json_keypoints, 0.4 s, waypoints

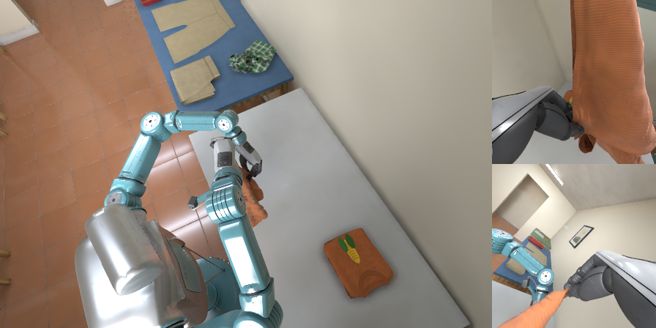R 441 99 1432, 22 45 -87, 39 78 50, 0, tips 12 44 124, 21 47 124, 5 52 126. L 498 147 1133, -30 -29 -91, -56 82 -8, 0, tips 14 -39 125, 22 -50 125, 4 -47 125. Base. Camera 374 -310 2118, 12 46 -88, 87 -47 -12
{"right": {"points": [414.3, 44.8, 1535.6, 436.7, 90.9, 1426.7, 444.4, 106.4, 1436.6], "thumb": [11.5, 43.8, 124.3], "index": [21.2, 46.7, 124.4], "middle": [5.2, 51.9, 126.2]}, "left": {"points": [533.4, 181.4, 1242.6, 492.0, 155.0, 1132.7, 503.2, 138.6, 1134.2], "thumb": [14.5, -38.7, 125.0], "index": [22.1, -49.6, 125.5], "middle": [3.8, -46.8, 124.8]}, "base": [0.0, 0.0, 0.000]}

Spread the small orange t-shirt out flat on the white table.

{"right": {"points": [413.8, 45.3, 1536.3, 436.1, 91.4, 1427.3, 444.0, 107.2, 1437.5], "thumb": [20.6, 81.2, 102.7], "index": [17.3, 23.2, 111.2], "middle": [5.2, 36.4, 117.9]}, "left": {"points": [533.4, 180.4, 1243.1, 492.0, 154.1, 1133.1, 503.2, 137.5, 1134.6], "thumb": [15.5, -33.6, 123.0], "index": [21.0, -61.6, 125.5], "middle": [4.2, -59.9, 124.9]}}
